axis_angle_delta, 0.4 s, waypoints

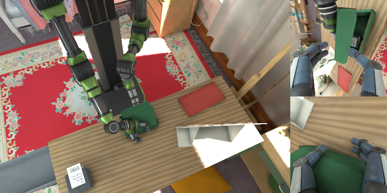R 649 -9 909, 39 44 -81, 31 -89 -33, 60, tips 0 -39 146, 12 38 147, -12 38 147. L 490 2 1076, 70 -1 -72, -72 0 -70, 50, tips 0 34 146, 12 -33 147, -12 -33 146. Base. Camera 961 -149 2198, -38 18 -91, 40 92 1

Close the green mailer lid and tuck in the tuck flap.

right position: 0.0 0.0 0.0; rotation: 0.35 -0.93 -0.11 0.1; gripper: 6.0; thumb: 0.0 0.0 0.0; index: 0.0 0.1 0.0; middle: 0.0 0.0 0.0
left position: 2.6 0.5 -1.4; rotation: -0.44 0.88 0.17 2.7; gripper: 5.2; thumb: 0.0 0.1 0.0; index: 0.0 0.0 0.0; middle: 0.0 -0.1 0.0
base: 0.0 0.0 0.0
